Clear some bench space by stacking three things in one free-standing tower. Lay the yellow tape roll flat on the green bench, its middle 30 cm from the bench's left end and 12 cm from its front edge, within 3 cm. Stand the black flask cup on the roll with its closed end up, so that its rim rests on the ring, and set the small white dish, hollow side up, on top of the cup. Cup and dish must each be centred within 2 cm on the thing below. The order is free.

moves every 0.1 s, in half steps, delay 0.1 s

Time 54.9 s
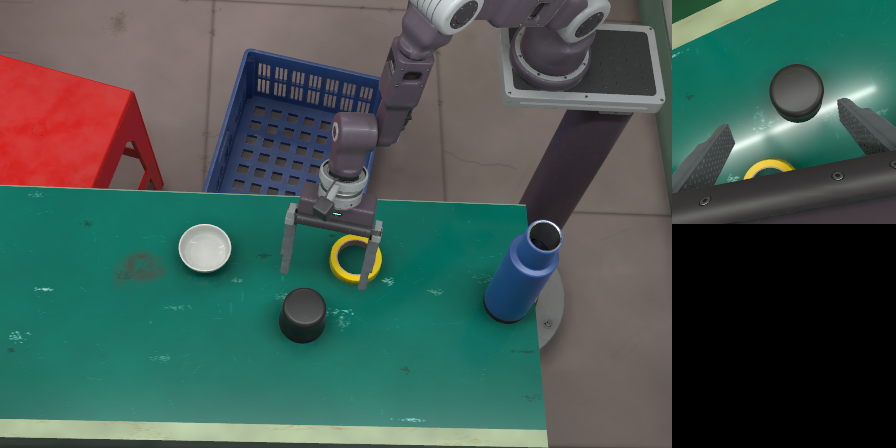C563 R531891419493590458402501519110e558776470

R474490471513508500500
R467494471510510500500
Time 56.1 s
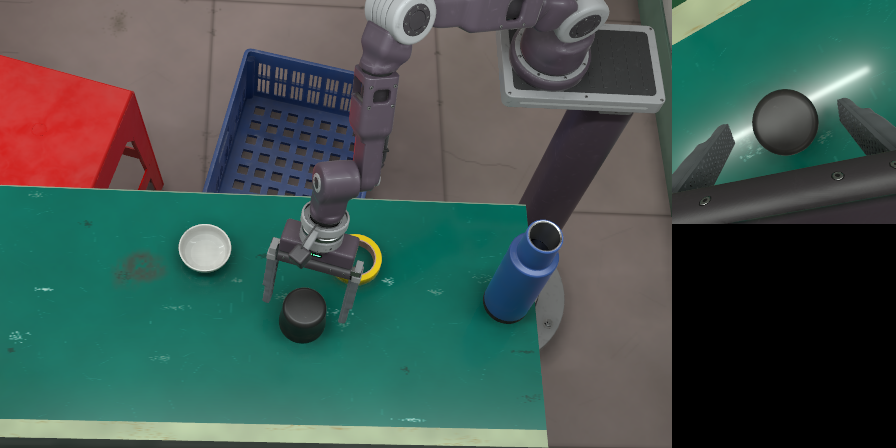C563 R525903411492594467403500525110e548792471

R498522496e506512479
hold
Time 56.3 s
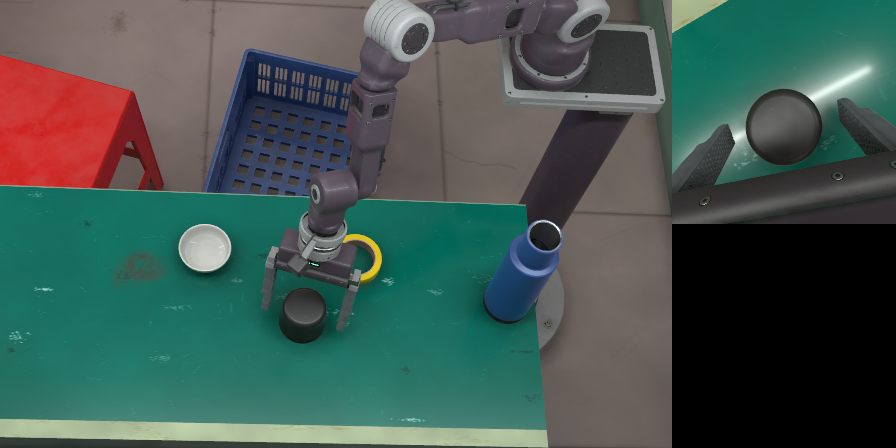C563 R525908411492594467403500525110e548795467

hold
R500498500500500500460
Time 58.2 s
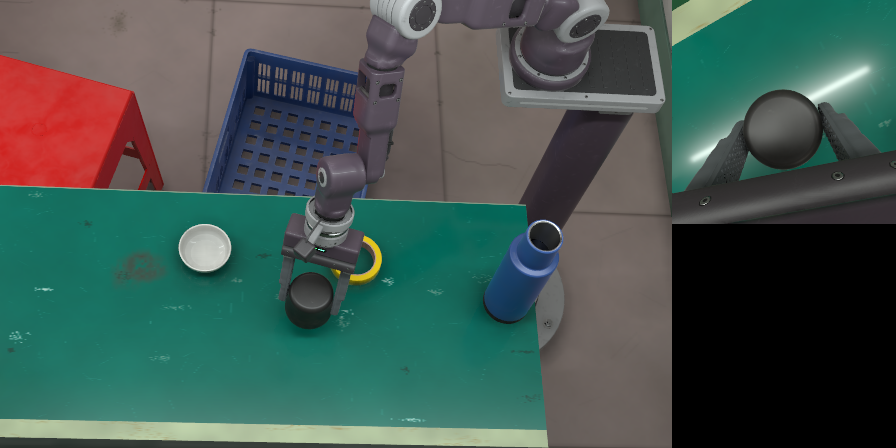C563 R527899413492594467403500525071e549788472

R515498517e537472463
R534496538e581448419
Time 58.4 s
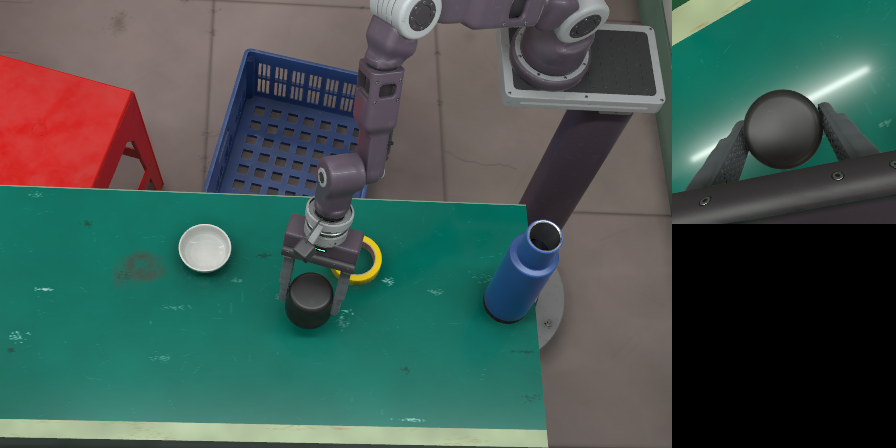C563 R528900414492594467403501525071e552786470

R548486562502500501500e606442408
R559482579e591452435
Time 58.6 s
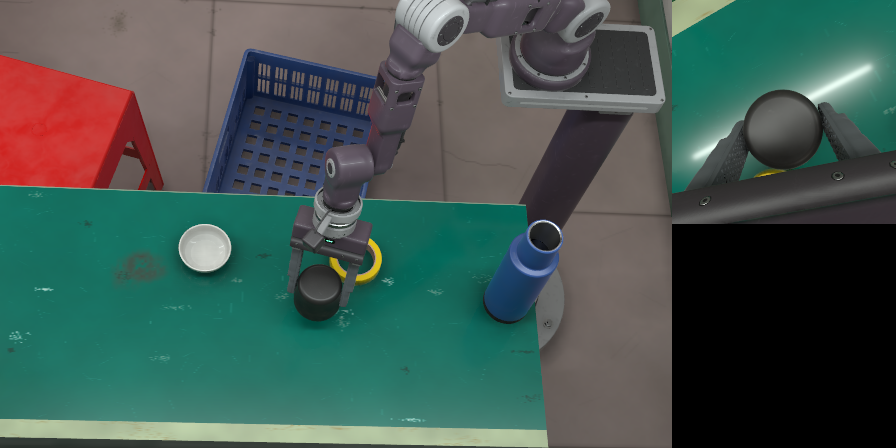C563 R531899418492594466403501525071e557783464

R568484591e569462463
R569492589
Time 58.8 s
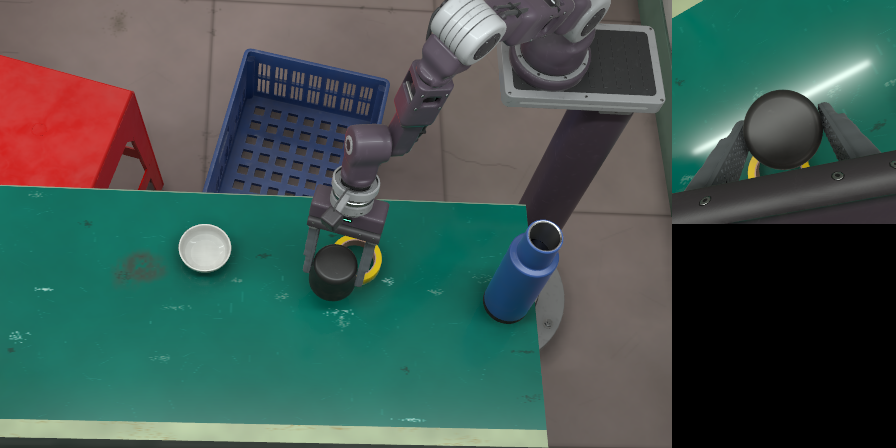C563 R539896429491594466403500525071e570776455

R551520564
R526546534
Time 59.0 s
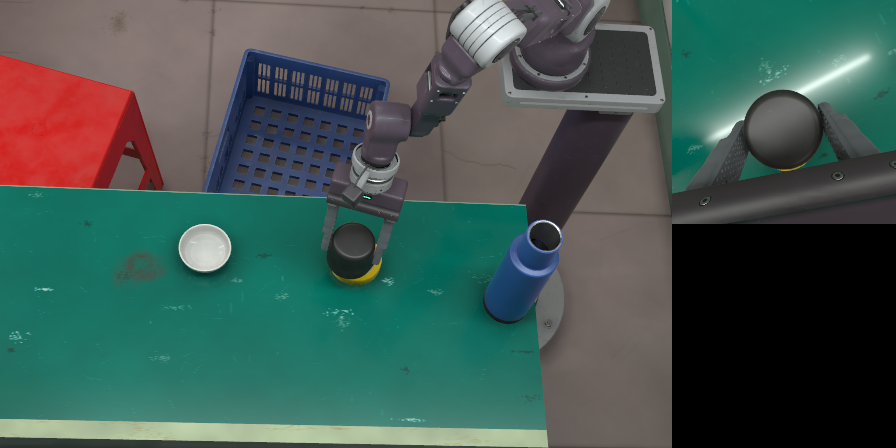C563 R545897436491594466403500525071e573776453

R510548513
R503532505
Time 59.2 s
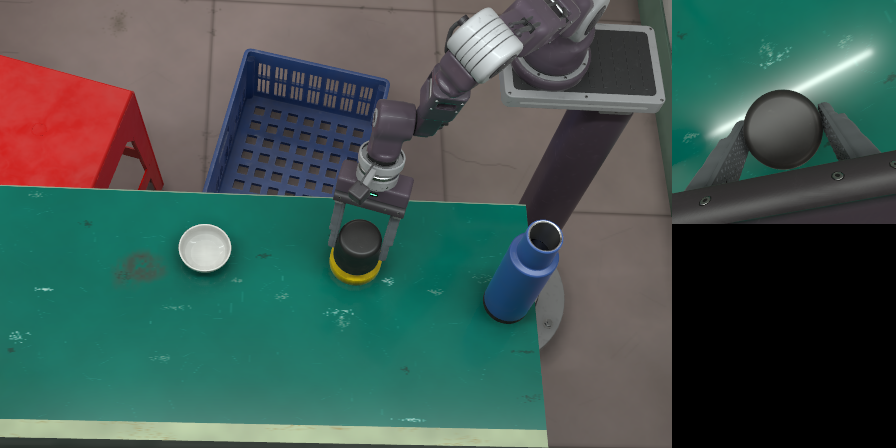C563 R546903438492594467403500525071e572781450

hold
R500504500
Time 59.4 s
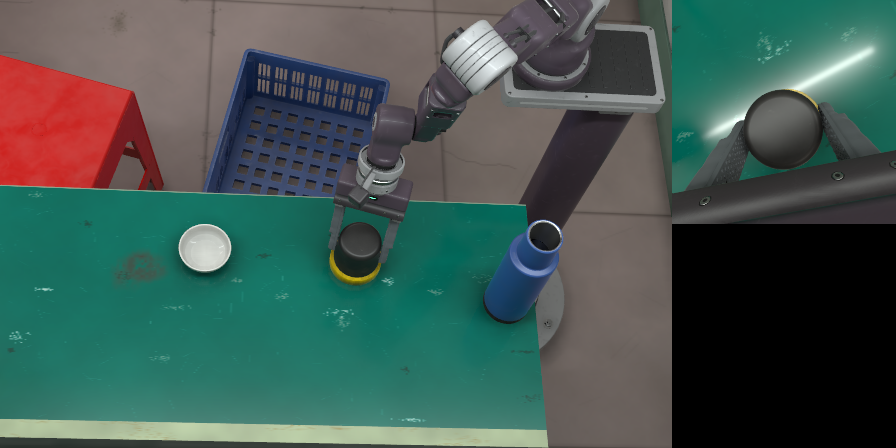C563 R546904438492594467403500525071e571782449

hold
hold
R500500500
hold
hold
hold
R500500500500500500538
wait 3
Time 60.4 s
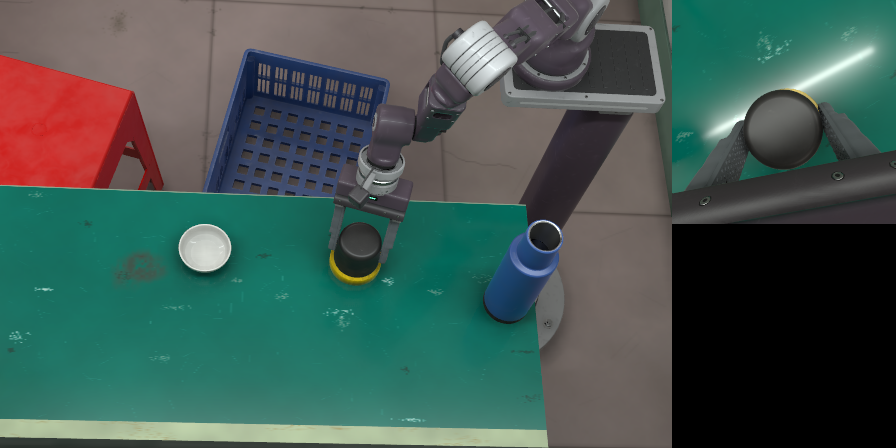C563 R546904438492594467403500525071e571782449

hold
hold
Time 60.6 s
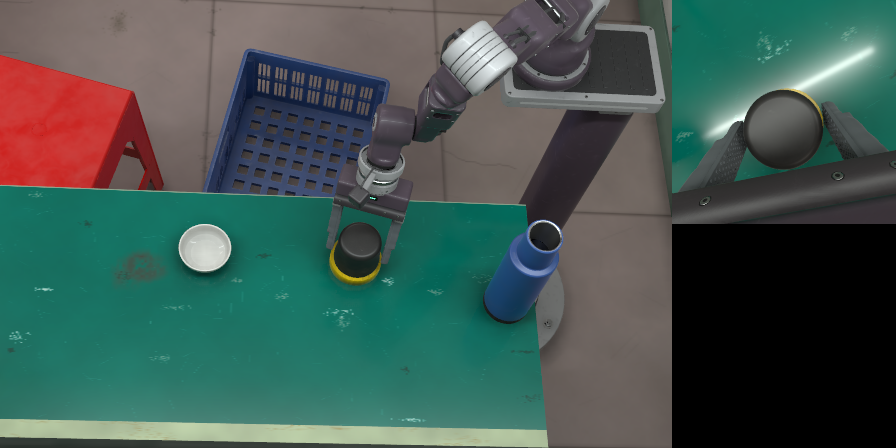C563 R546904438492594467403500525090e571782449

hold
hold
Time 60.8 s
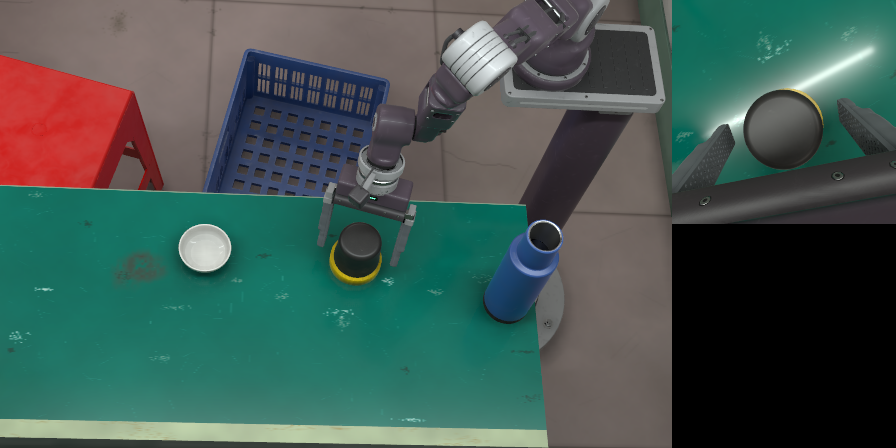C563 R546904438492594467403500525109e571782449

R500492500
R500470503
R494444508500502500500
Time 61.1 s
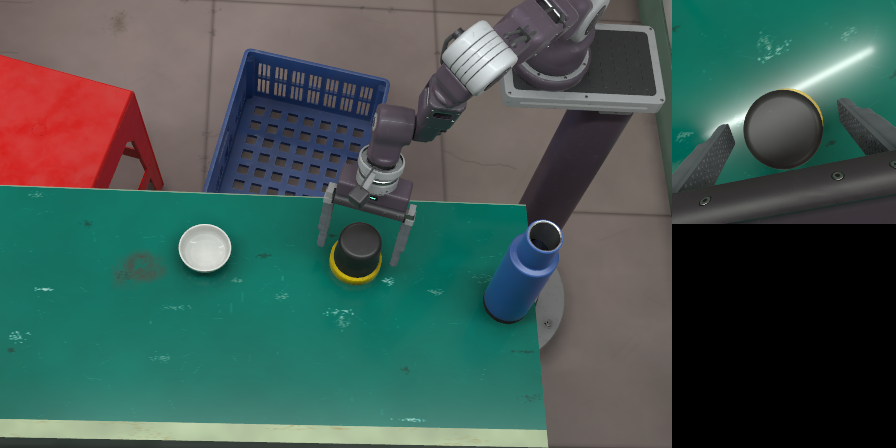C563 R546903438492594467403500525109e572780450

R478420511501504498500
R458420510504504498500
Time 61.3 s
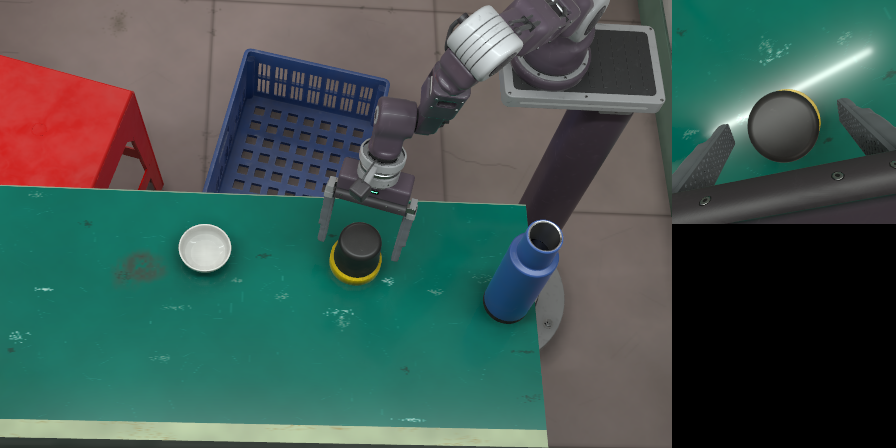C563 R545896439491594467403500526109e572772457

R441448506504506498500
R435482501504508498500e456494564
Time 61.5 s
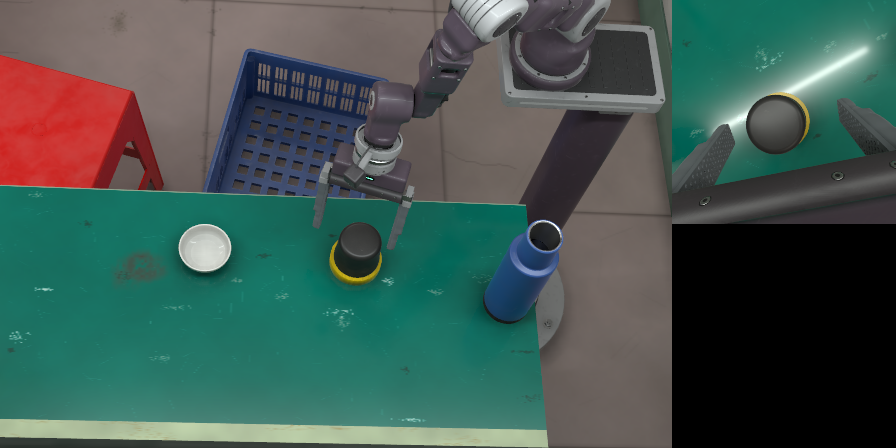C563 R540888440491595469404500527109e570766467

R433496500504508498500e449512557
R420498497503510500500e458522530
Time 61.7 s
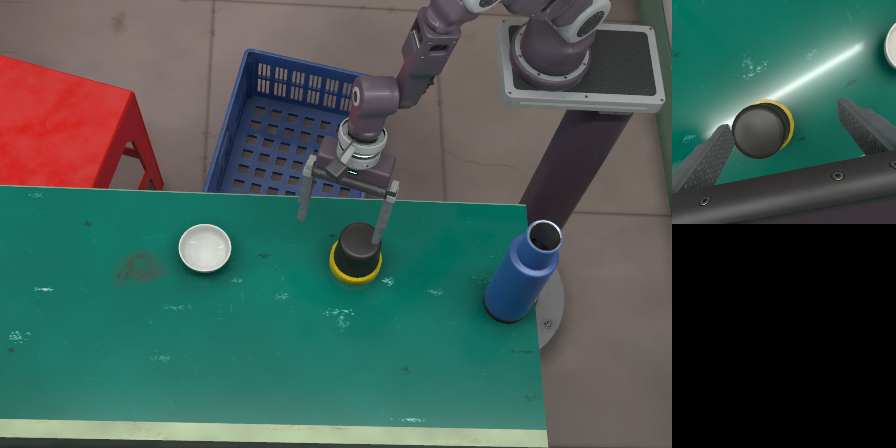C563 R534887440491595471405500530109e565767473

R394504497506512499500e477542471
R378512499508514496500
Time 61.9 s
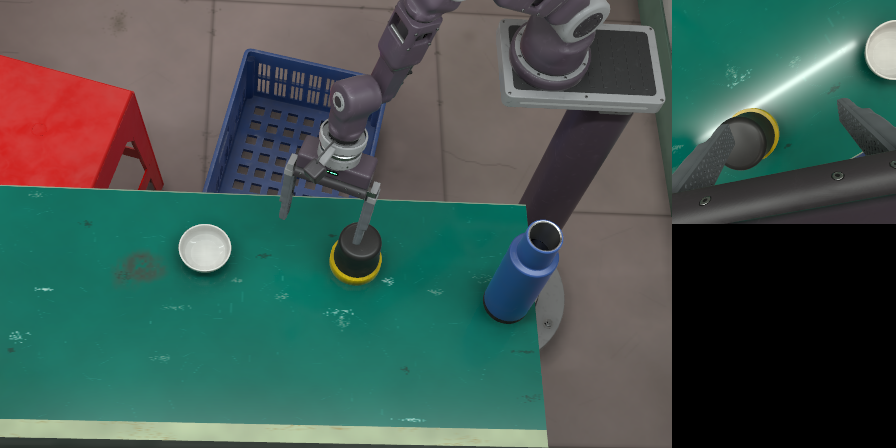C563 R525887440490596473406500534109e562771471

R369522502511516496500
R368528501511516496500
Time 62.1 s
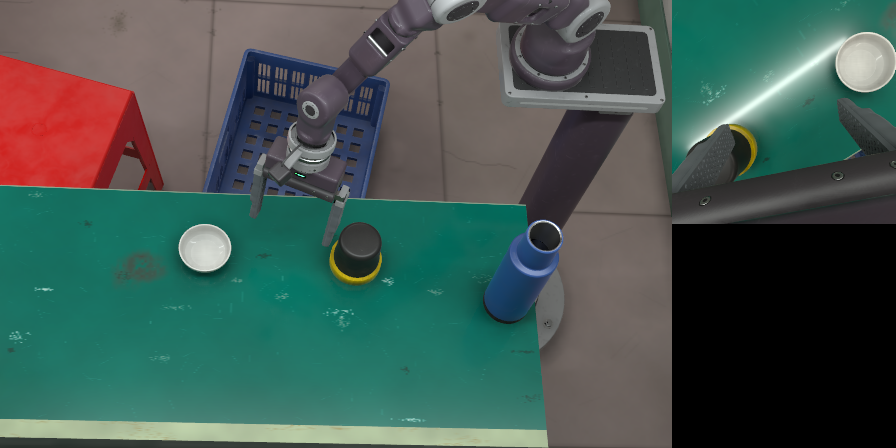C563 R511889440491597477408501539109e559781464

R379536497508516496500
R396540495507514498500
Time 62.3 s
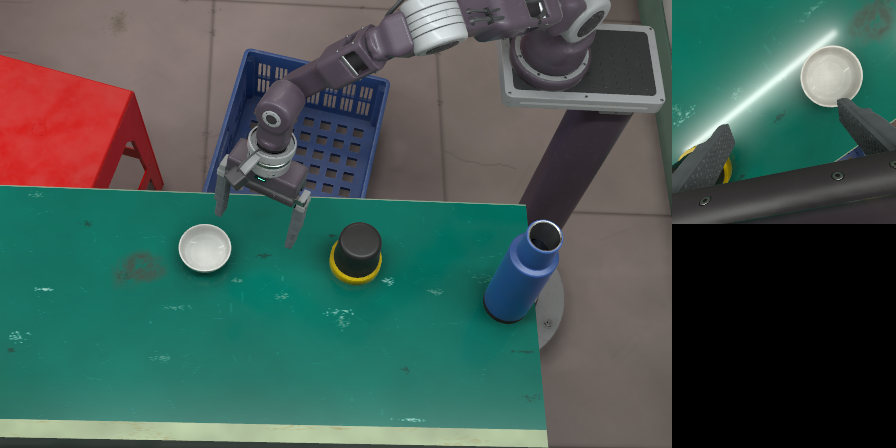C563 R498892440492598482410501544109e553793461

R428538496504508501500
R460532496502504501500
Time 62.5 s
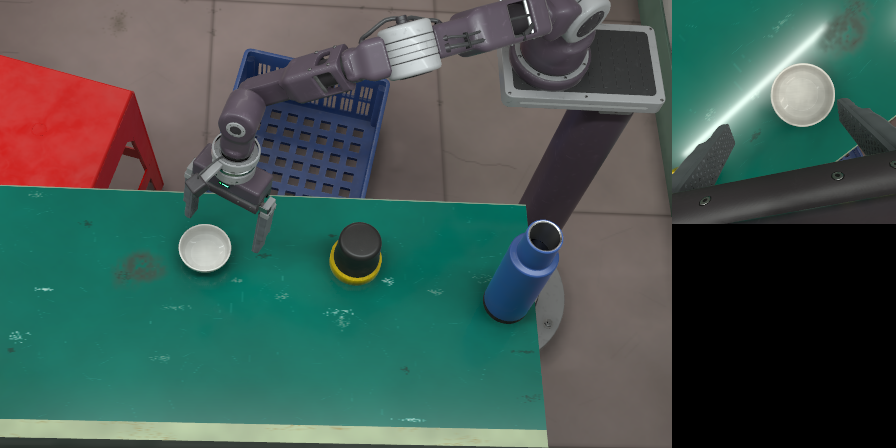C563 R488896440492599485412501548109e548804462

R483518496
R494506495
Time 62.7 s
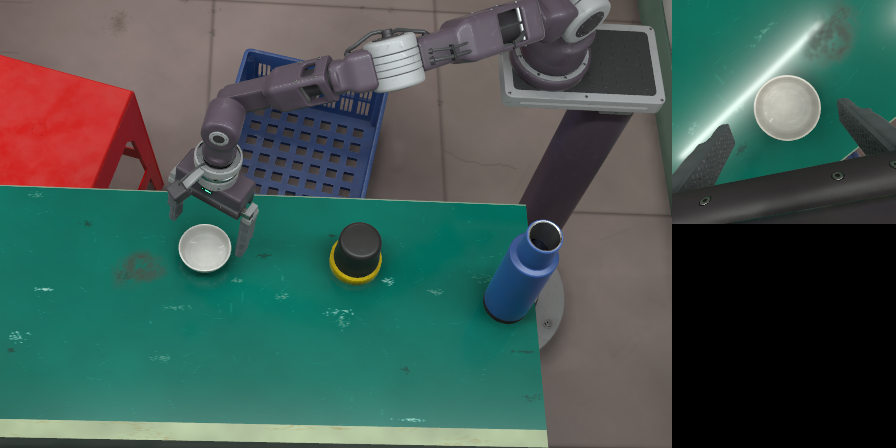C563 R486898440492599486413500549109e547807462

hold
hold
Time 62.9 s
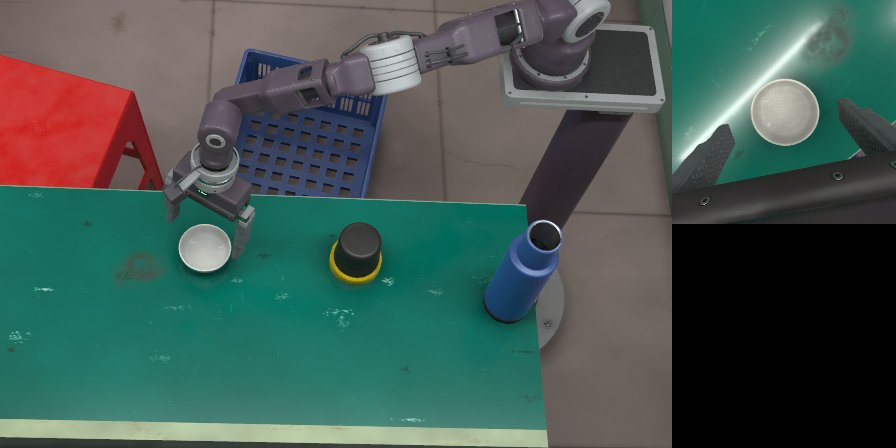C563 R485899440492599485413500549109e547808462

R501520498
R500540497
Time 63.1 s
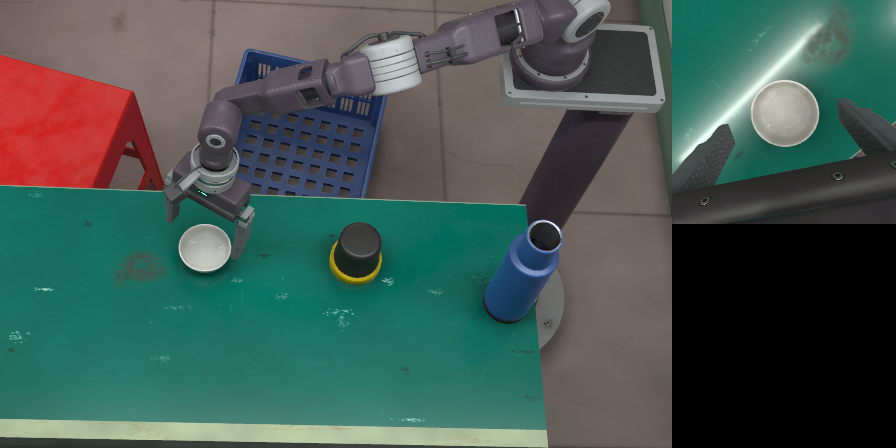C563 R485899440492599485413500549109e547809462

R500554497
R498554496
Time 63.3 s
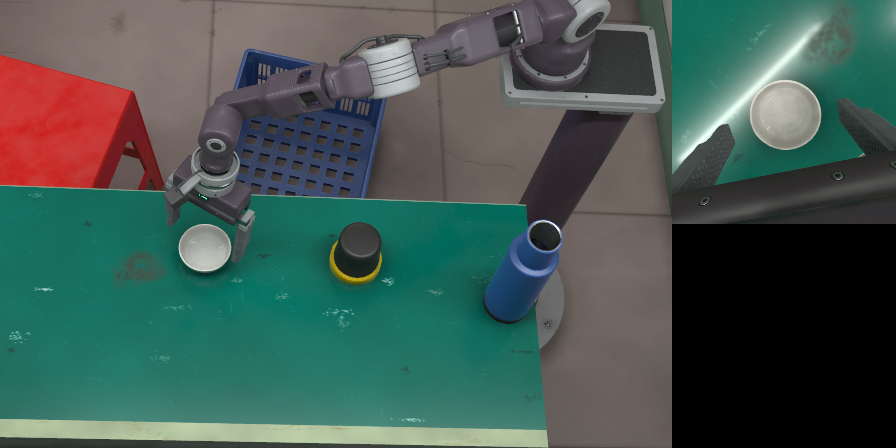C563 R485903439492599485413500549109e547811462

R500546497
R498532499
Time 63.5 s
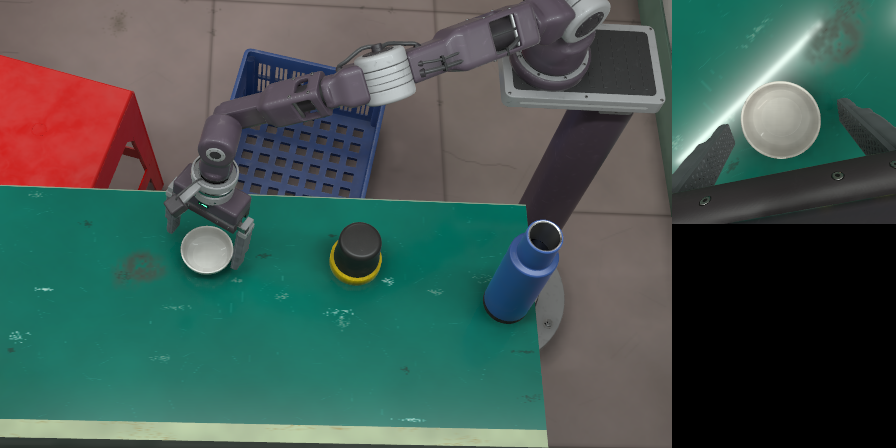C563 R485910439492599485413500549110e546817462

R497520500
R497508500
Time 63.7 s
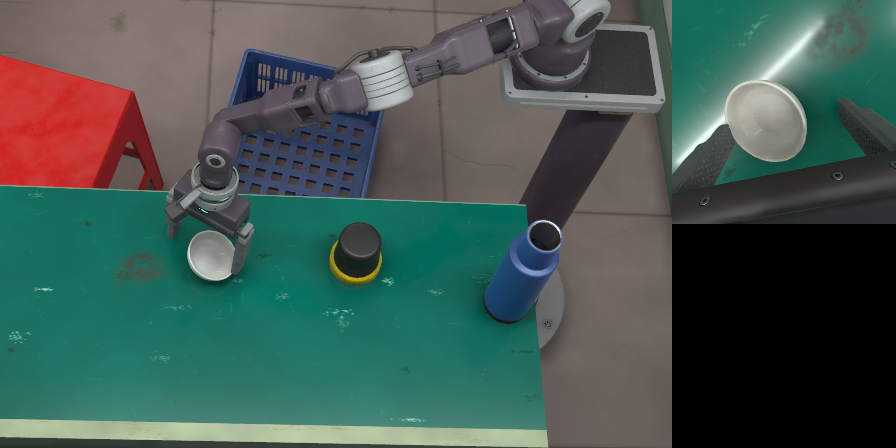C563 R485912439492599485413501549110e545818463

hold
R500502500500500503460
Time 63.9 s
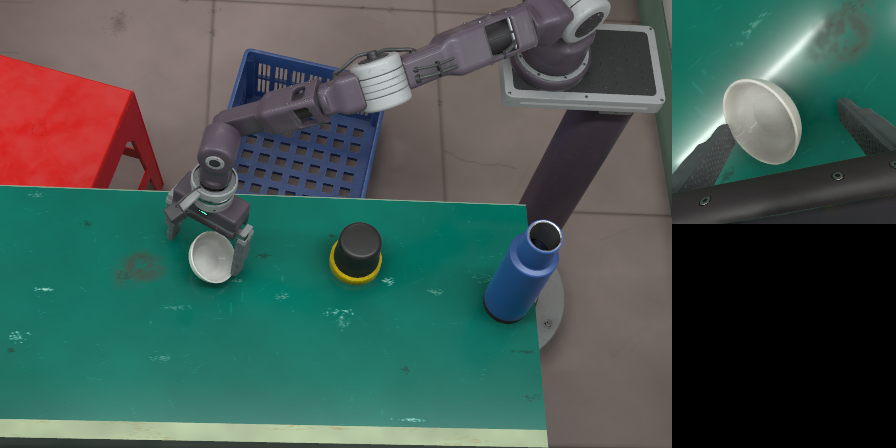C563 R485913439492599485413501549110e545819463

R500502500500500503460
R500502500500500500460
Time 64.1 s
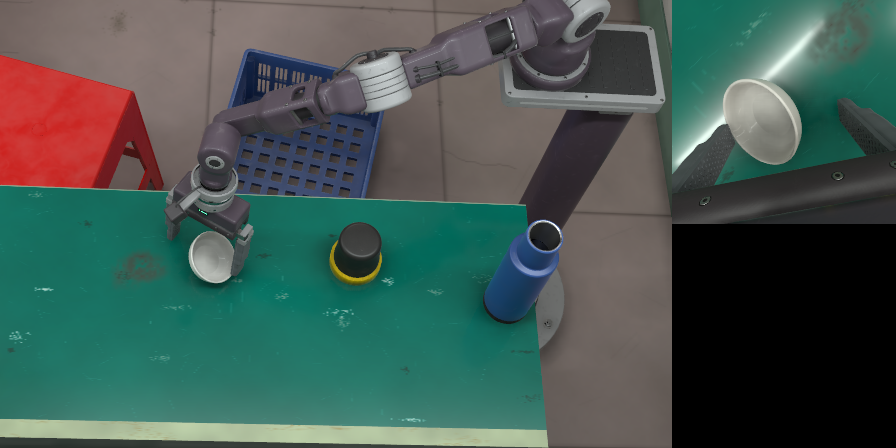C563 R485913439492598485413500549110e545819463

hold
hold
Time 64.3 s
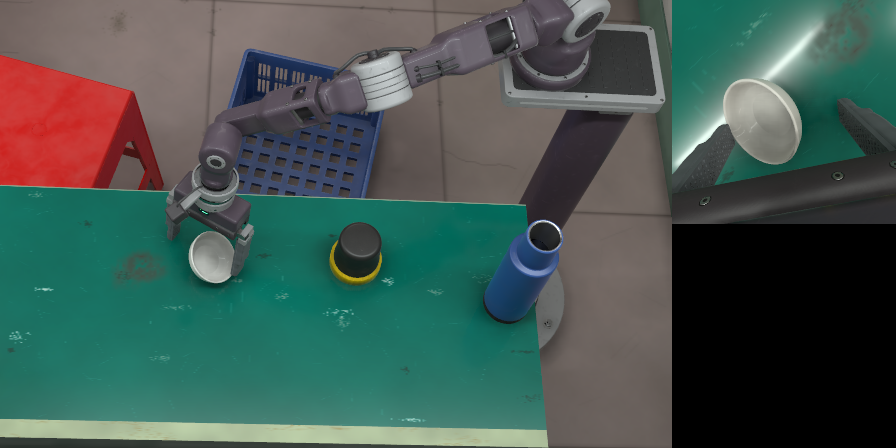C563 R485913439492598484413501549098e545819463

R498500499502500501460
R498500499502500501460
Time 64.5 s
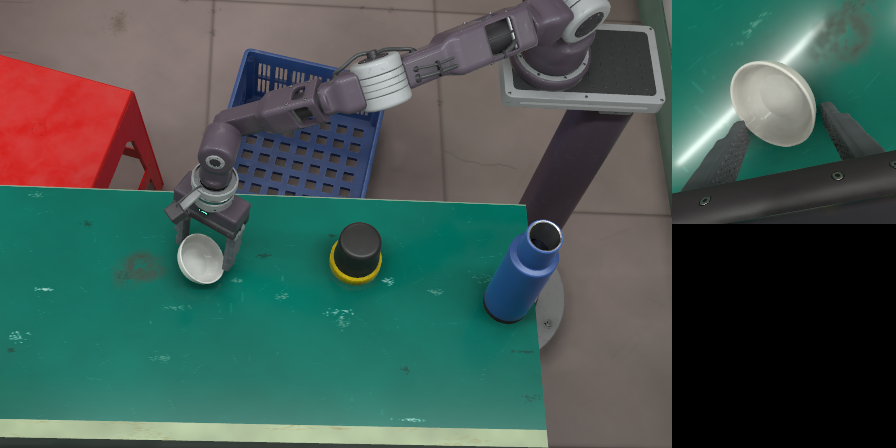C563 R485913439492598484413501549062e545819463

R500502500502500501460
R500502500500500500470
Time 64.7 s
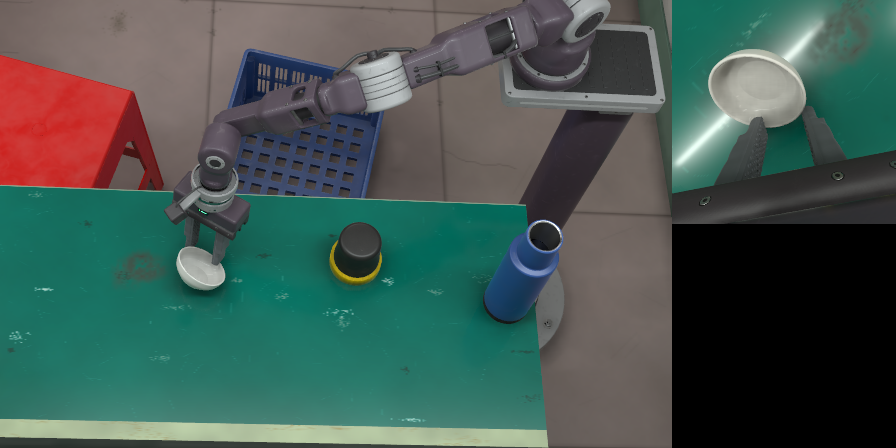C563 R485913439492598485413500549030e545819463

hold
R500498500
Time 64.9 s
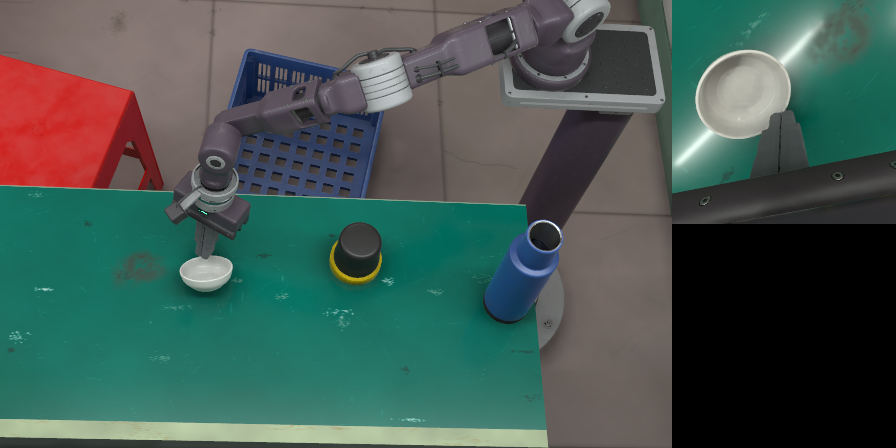C563 R485913439492598485413500549000e545819463

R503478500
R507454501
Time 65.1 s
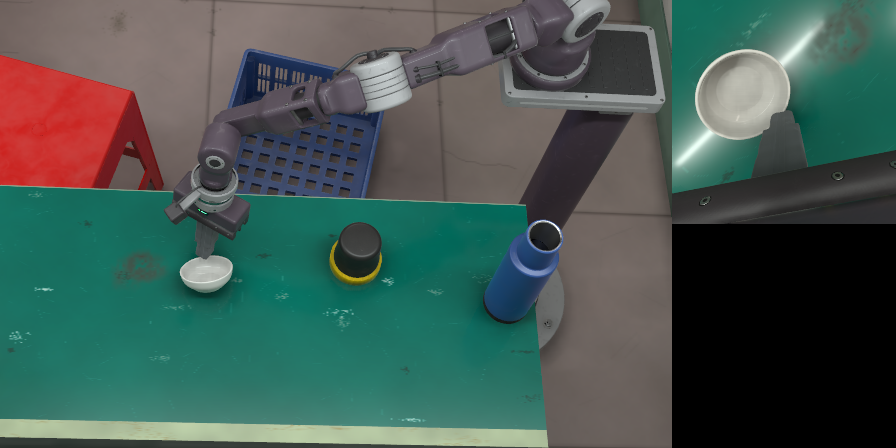C563 R485913439492598485413500549000e545819463

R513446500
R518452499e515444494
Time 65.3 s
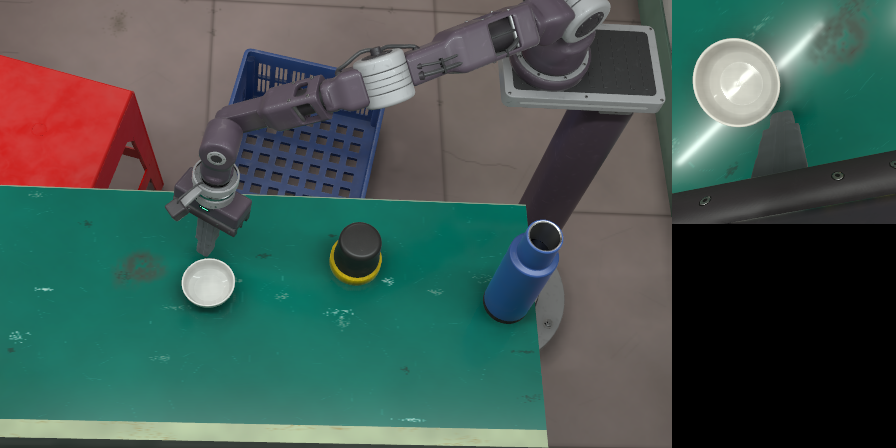C563 R485907439491598485413500549000e547812461

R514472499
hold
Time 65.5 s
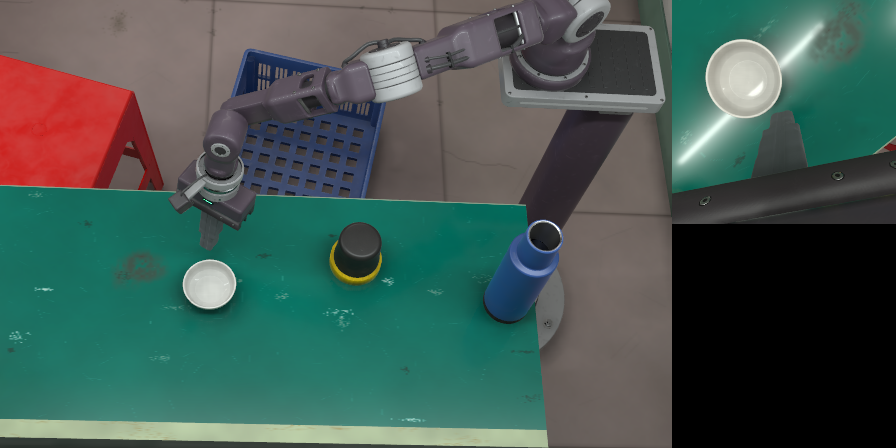C563 R487903439491598484413500549000e548808461

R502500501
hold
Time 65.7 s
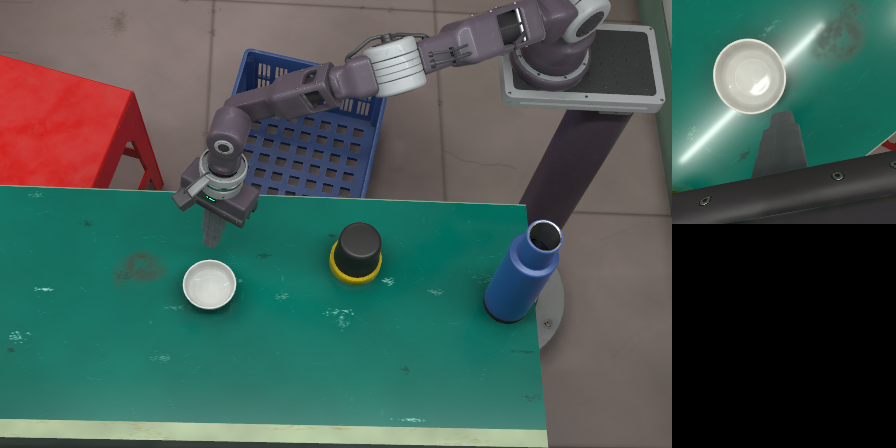C563 R488902439491598485413500549000e548807461

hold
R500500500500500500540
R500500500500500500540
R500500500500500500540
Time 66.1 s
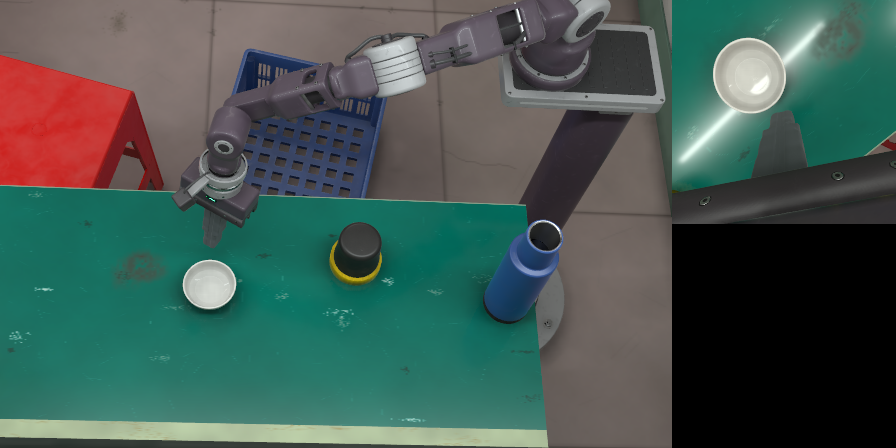C563 R488902439492598485413500549000e548807461

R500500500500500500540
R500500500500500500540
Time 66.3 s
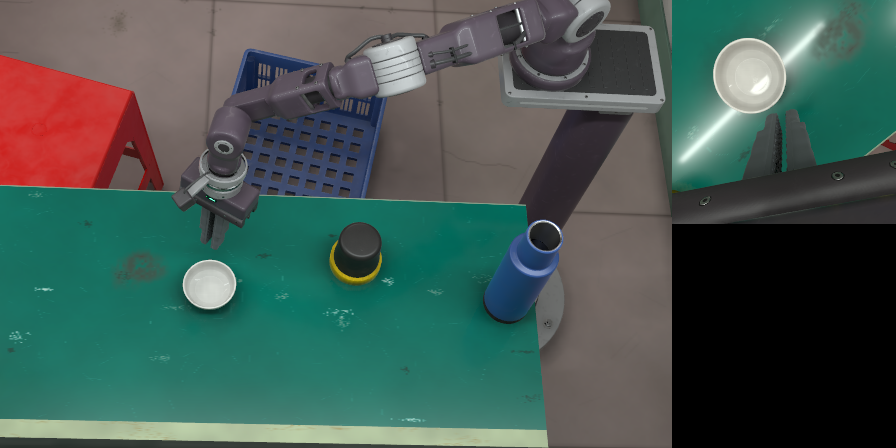C563 R488902439492598485413500549018e548807461

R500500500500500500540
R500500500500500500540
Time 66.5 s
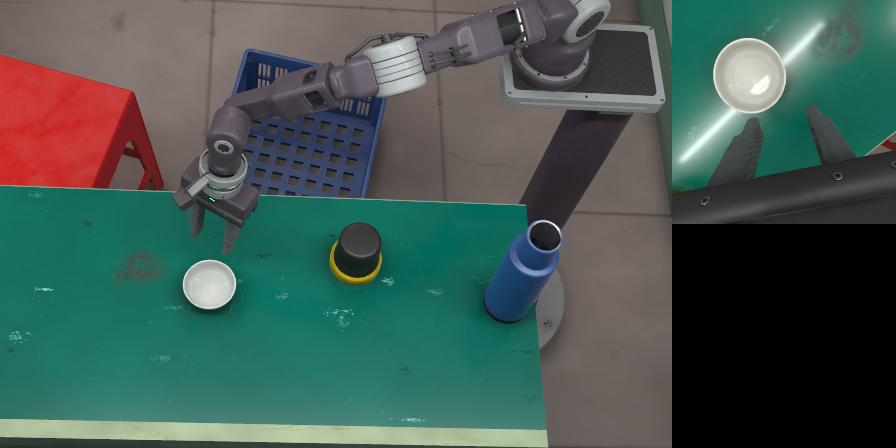C563 R488902439492598485413500549057e548807461

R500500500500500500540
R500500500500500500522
